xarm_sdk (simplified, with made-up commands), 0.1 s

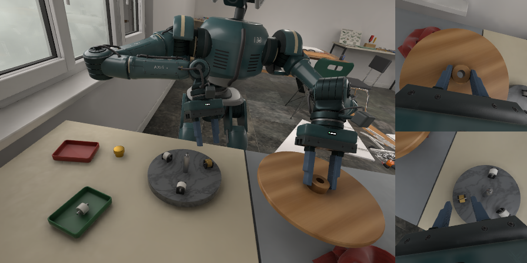R 421 -128 112, 51 18 -84, 34 -94 0, 46. L 624 87 158, 59 -14 -79, -23 -97 0, 41. Base. Camera 914 -251 460, -83 15 -54, 10 99 12
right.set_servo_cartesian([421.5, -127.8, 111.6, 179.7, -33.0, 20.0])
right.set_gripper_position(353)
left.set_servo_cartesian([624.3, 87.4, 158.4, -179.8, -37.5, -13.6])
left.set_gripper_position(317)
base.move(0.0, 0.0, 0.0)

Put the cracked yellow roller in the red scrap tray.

right.set_servo_cartesian([421.5, -128.3, 111.7, 179.7, -33.0, 20.4])
left.set_servo_cartesian([623.8, 87.5, 159.9, -179.8, -37.6, -13.6])
left.set_gripper_position(9)
base.move(-0.1, 0.2, 0.0)
